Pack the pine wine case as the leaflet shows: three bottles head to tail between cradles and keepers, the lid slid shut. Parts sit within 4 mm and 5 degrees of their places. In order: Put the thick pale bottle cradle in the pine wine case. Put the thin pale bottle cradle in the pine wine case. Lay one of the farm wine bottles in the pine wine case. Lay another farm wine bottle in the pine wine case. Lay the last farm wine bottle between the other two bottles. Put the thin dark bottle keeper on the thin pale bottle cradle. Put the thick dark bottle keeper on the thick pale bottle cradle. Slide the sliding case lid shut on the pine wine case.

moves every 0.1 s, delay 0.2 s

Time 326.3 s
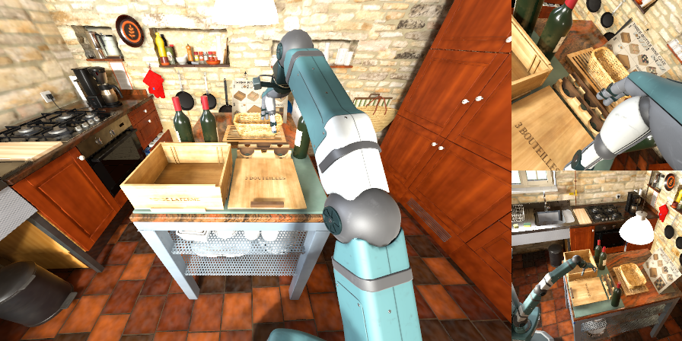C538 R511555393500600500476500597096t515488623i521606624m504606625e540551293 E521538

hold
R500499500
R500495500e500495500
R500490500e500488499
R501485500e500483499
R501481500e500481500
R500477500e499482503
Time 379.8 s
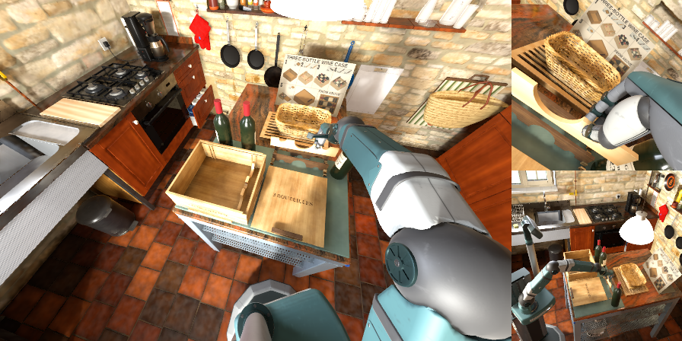C555 R561623369492599511526492596003t515537624i521554625m504555624e549545252 E575555

R480472461500499502500
R481471460
R480471460501499502500
R480471461501499502500
R480471461500498502500
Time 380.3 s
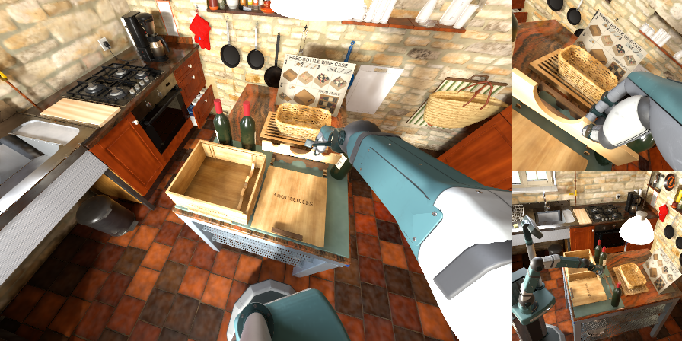C555 R551607348489599513525490596003t515537624i521554625m504555624e545532228 E575555

R480471460500498501500
R480471460501498502500
R480472461501498502500
R481474464500497502500
R484477469
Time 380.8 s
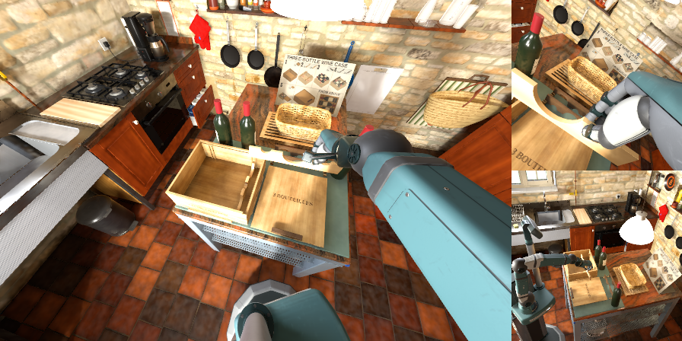C555 R541591326486598516522488597003t515537624i521554625m504555624e542528202 E575555

R488482477500498501500
R491488485
R495494493
hold
hold
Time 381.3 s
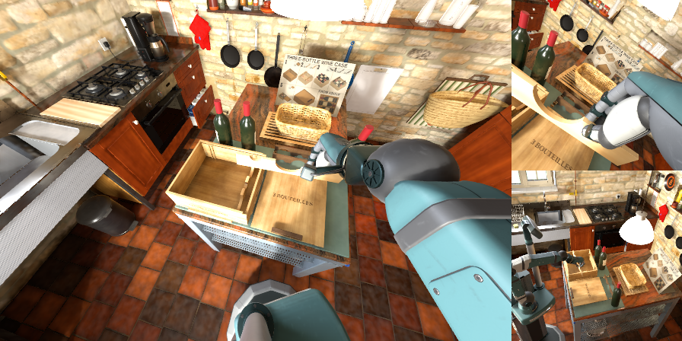C555 R535583315485598516519487597003t515537624i521554625m504555624e542529189 E575555

R499500500
Rt503517494
Ri499489495
hold
hold
hold
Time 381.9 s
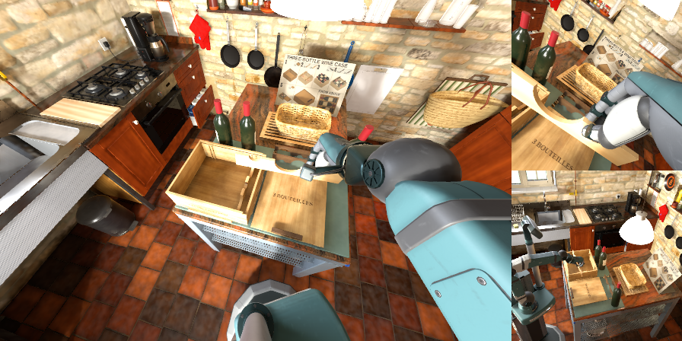C555 R535583314484598515519488597003t515537624i521554625m504555624e542529189 E575555

hold
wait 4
B498500499
B494500495
B487500490
B480500485
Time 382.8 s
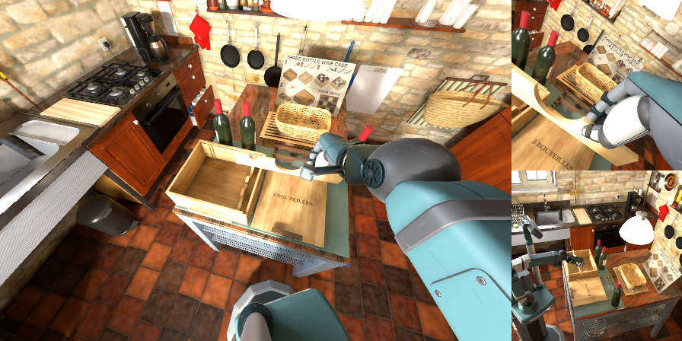C555 R535583314484598515519488597003t516537624i521555625m504555624e542529189 E575555

B474500481
B468501476
B461501471
B455501468
B450502464
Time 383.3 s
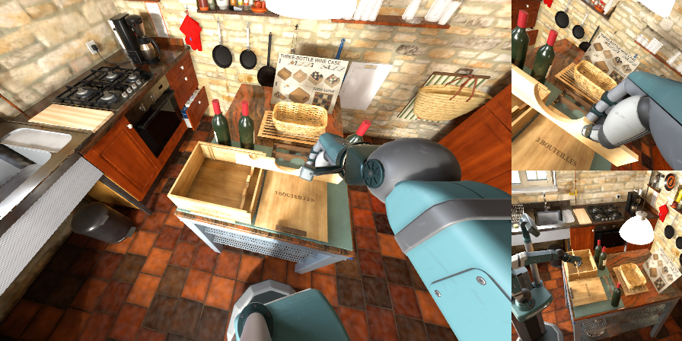C555 R535583314484598515519488597003t516537624i521555625m504555624e540529189 E575555

B446502459
B442502457
R500500500 B438503454
B435503451
B432503451
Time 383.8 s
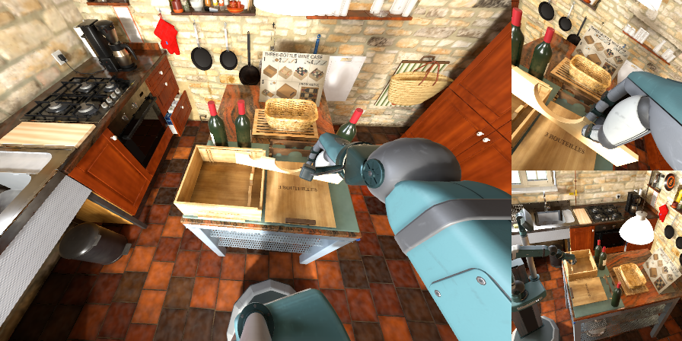C555 R535583315484598515519488597003t516537624i521555625m504555624e538529188 E575555

B430503449
B429504447
B428504446
B429504448
B430504449
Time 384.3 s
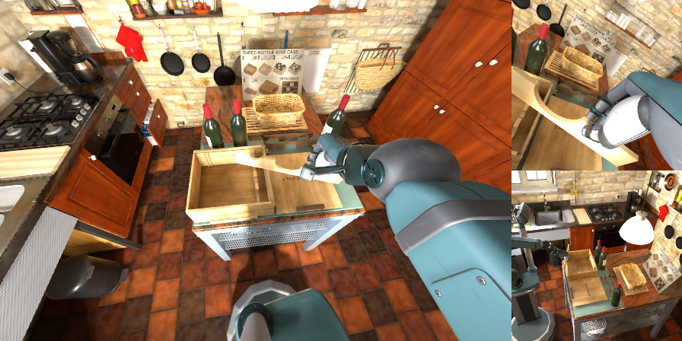C555 R535583315485598515519488597003t516537624i521555625m504555624e538529188 E575555

B431503450
B433503452
B436503452
B439503454
B443503458
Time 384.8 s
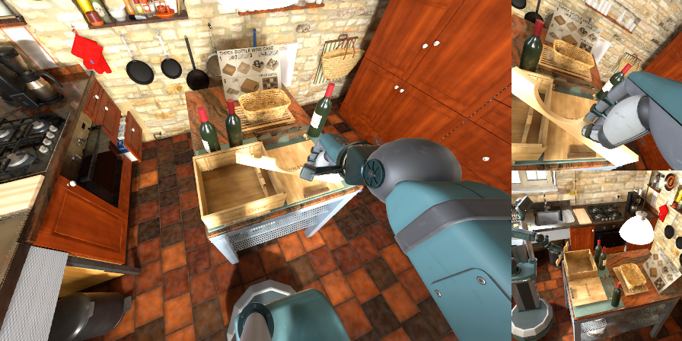C555 R535583315485598515519488597003t516537624i521555625m504555624e539529188 E575555

B447502462
B452502466
B458502468
B464502474
B469501479
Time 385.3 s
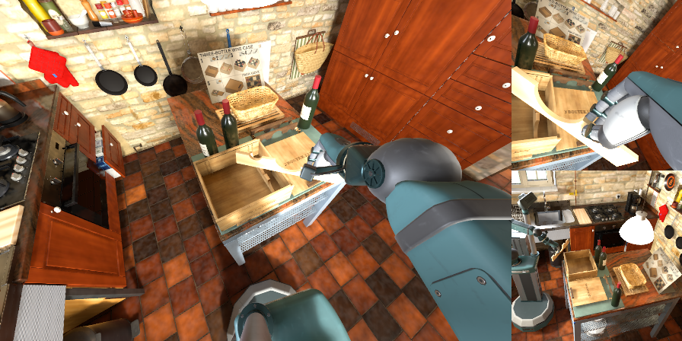C555 R535583315485598515519488597003t516537624i521555625m504555624e541529189 E575555

R499499500 B476501484
B483501488
B489501493
hold
hold
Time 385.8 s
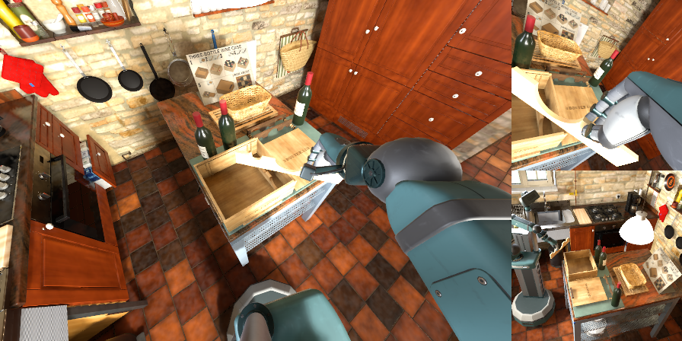C555 R535583315485598515519488597003t516537624i521555625m504555624e542529189 E575555

hold
R500500500
hold
hold
hold
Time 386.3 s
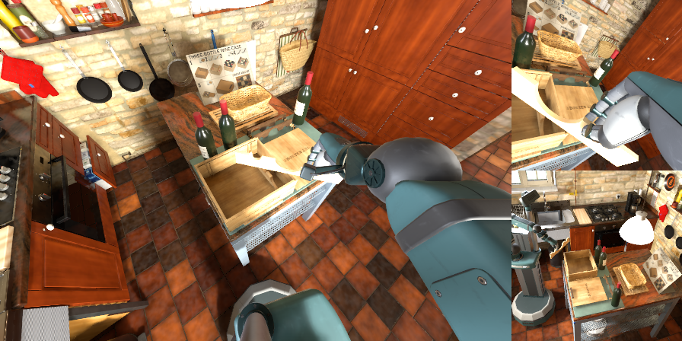C555 R535583315484598515519488597003t516537624i521555625m504555624e542529189 E575555

hold
hold
R500500500500500500500 B500500500
B497500496
B491500489
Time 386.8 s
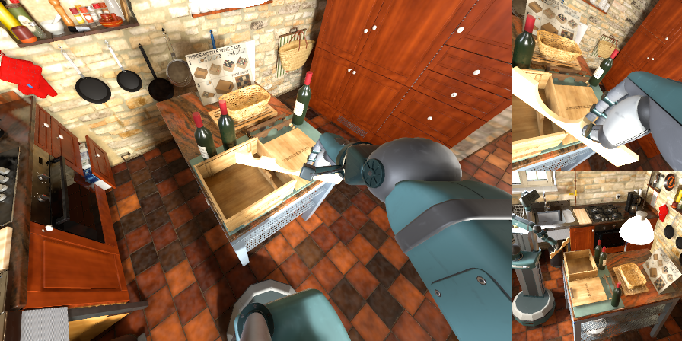C555 R535583315484598515519488597003t516537624i521555625m504555624e542529189 E575555

B484500483
R498499499 B477500478
R499499499 B471500472
B466501465
B461501457
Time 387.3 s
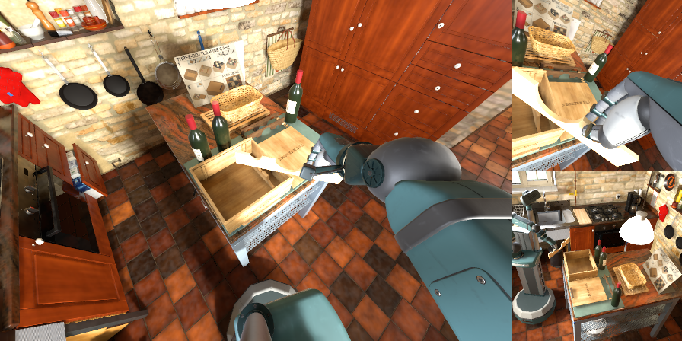C555 R535583314484598515519488597003t516537624i521555625m504555624e542529189 E575555

R500500500 B455502451
B450502444
B446502438
R500500500 B442503433
R501500500 B438504427
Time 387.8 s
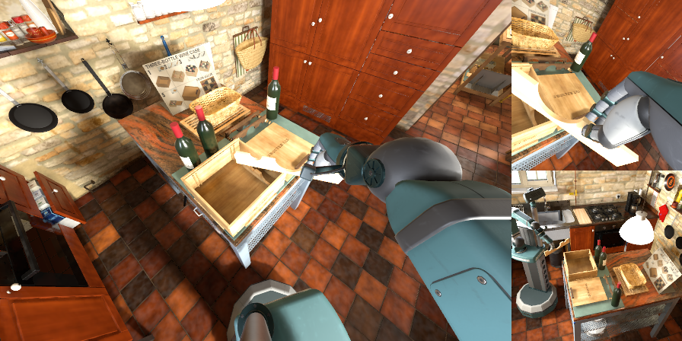C555 R535583315485598515519488597003t516537624i521555625m504555624e542529190 E575555

B436504425
B434504423
B432505421
B431505418
B431505419
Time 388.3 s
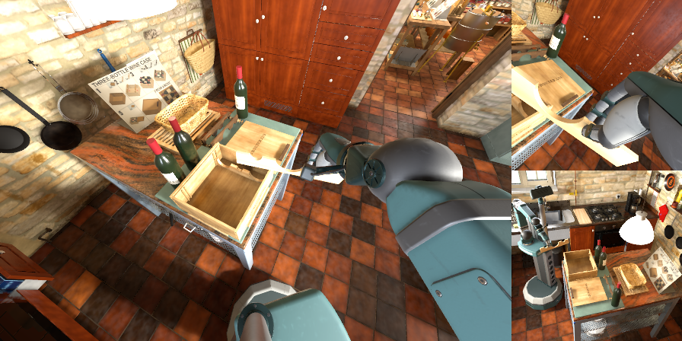C555 R535583314485598515519488597003t516537624i521555625m504555624e542529189 E575555

B431505419
B431505419
B433505421
B435505423
B438505427
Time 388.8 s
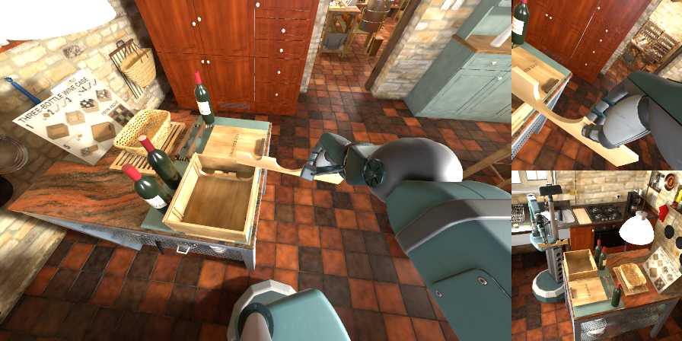C555 R535583315485598515519488597003t516537624i521555625m504555624e542529190 E575555

B440505431
B444504436
B449504442
B453503447
B459503455
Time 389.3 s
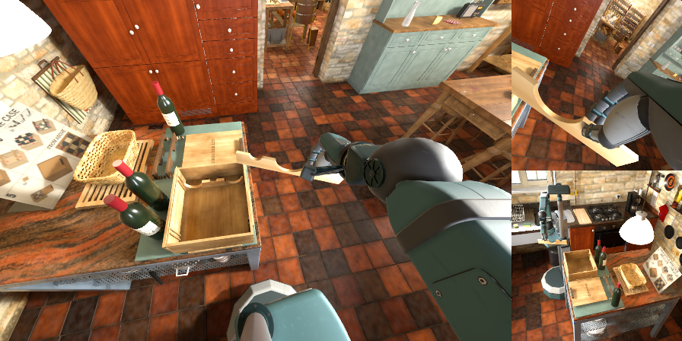C555 R535583315485598515519488597003t516537624i521555625m504555624e543529190 E575555

B464502461
B470502469
B476501475
R500500500 B482501484
R500500500 B488501490
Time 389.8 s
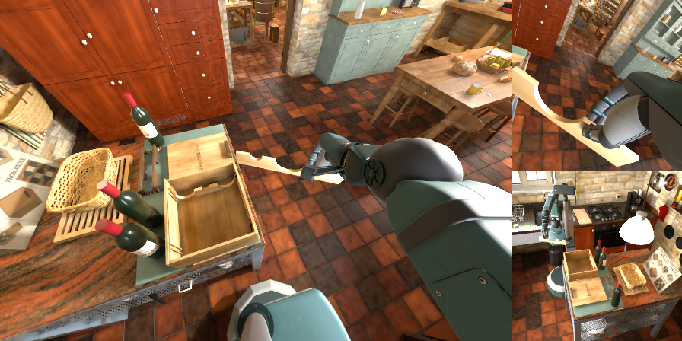C555 R536583314485598515519488597003t516537624i521555625m504555624e543529190 E575555

hold
B499501507
R501500501 B499501522
B498501538
R497499500 B498501547
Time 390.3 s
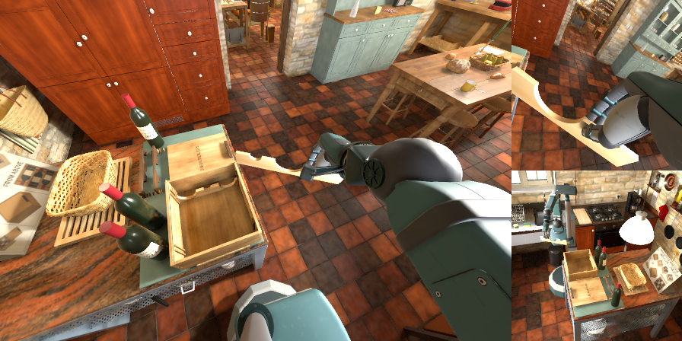C555 R535583314484598515519488597003t516537624i521555625m504555624e542529189 E575555

B498501545
B498501531
B499501513
R500500499
hold
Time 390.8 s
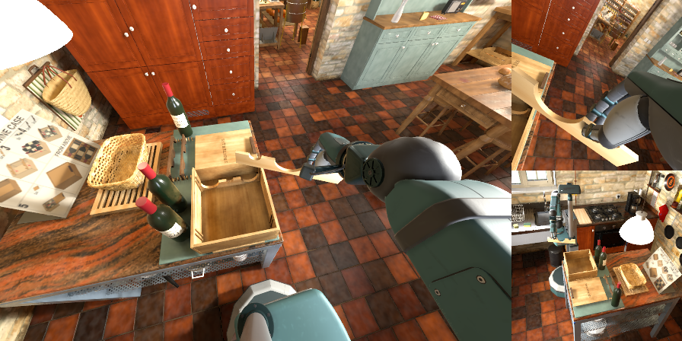C555 R535583315484598515519488597003t516537624i521555625m504555624e543529190 E575555

hold
hold
hold
hold
R496504499500499500500 B500500500
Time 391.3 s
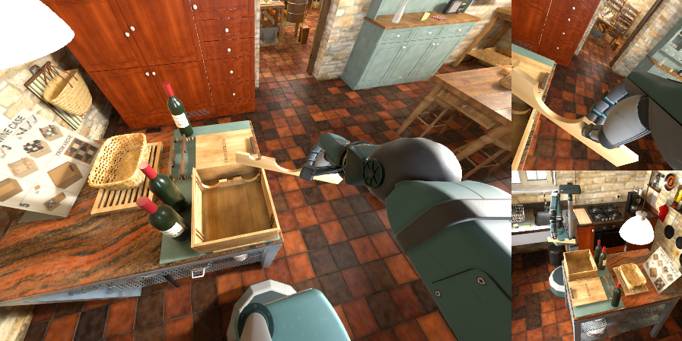C555 R535583314484598515519488597003t516537624i521555625m504555624e542529189 E575555

R491510497500497500500
R484517495499495500500
R478523494499494500500
R473530493498492500500
R469533492498491499500
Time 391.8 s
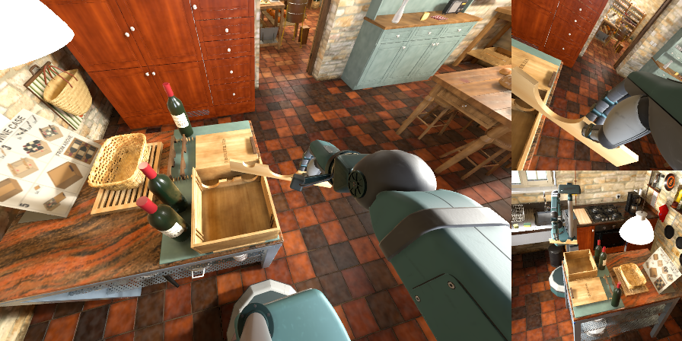C555 R529590313484598513513489599003t516537624i521555625m504555624e543529190 E575555

R467534492498491499500
R466535491498491500500
R466535491499490499500
R466534491499490499500
R466534491498491500500
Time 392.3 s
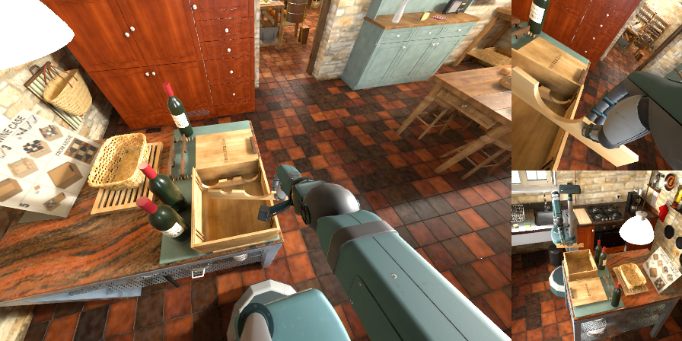C555 R512609308485599507495492600003t516537624i521555625m504555624e544528195 E575555

R467534491498491500500
R473533492499492500500
R480530494500495500500
R488524496500497500500
R494516499
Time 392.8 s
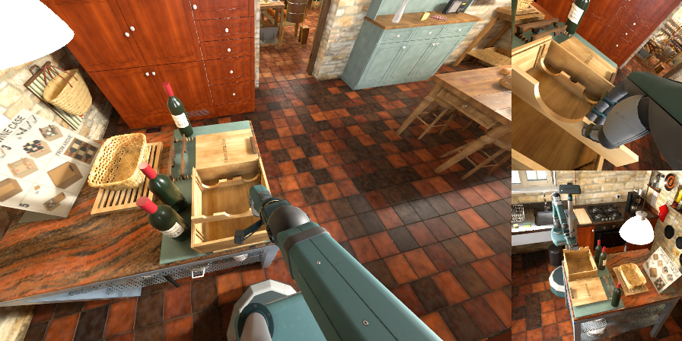C555 R498628304486599503480494598003t516537624i521555625m504555624e540528206 E575555

R497508499
R499503499
hold
hold
R498501499
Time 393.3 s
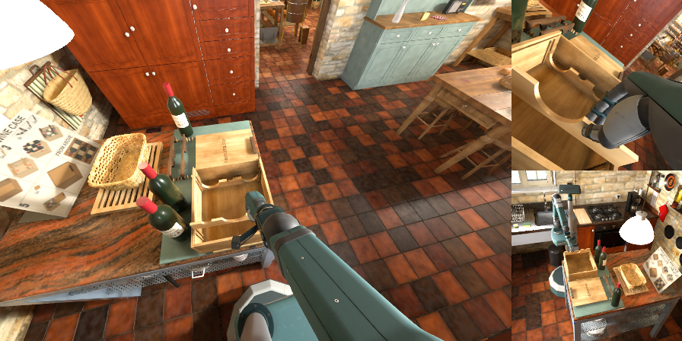C555 R497632303486599503479494598003t516537624i521555625m504555624e539529209 E575555

R497504499500499500500
R498505499
R499505500
R500505500
R500505500
